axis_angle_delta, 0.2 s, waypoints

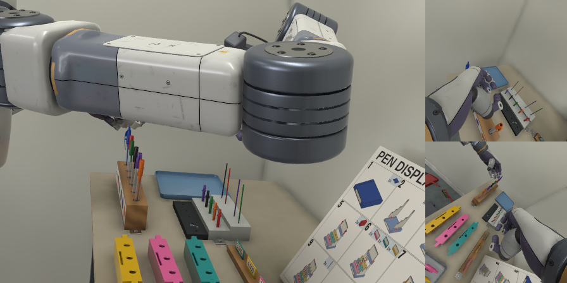R 453 -277 1033, 0 0 -100, 41 91 0, 3, tips 17 34 106, 18 61 108, 6 43 74, -10 40 66, -21 39 59. L 513 47 982, 54 -62 -57, -76 -65 0, 4, tips 17 -33 106, 18 -62 108, 6 -43 74, -10 -41 66, -22 -39 60. Camera -258 -826 1245, 73 64 -23, 68 -73 13

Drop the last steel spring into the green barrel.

right position: 0.0 0.0 0.0; gripper: 0.3; thumb: 0.0 0.0 0.0; index: 0.0 0.0 0.0; middle: 0.0 0.1 0.0; ring: 0.0 0.0 0.0; little: 0.0 0.0 -0.1
left position: 0.3 -0.8 0.2; rotation: 0.73 0.68 0.00 3.0; gripper: 0.4; thumb: 0.1 0.1 0.0; index: 0.0 0.0 0.0; middle: 0.0 0.0 0.0; ring: 0.0 0.0 0.0; little: 0.0 0.0 0.0
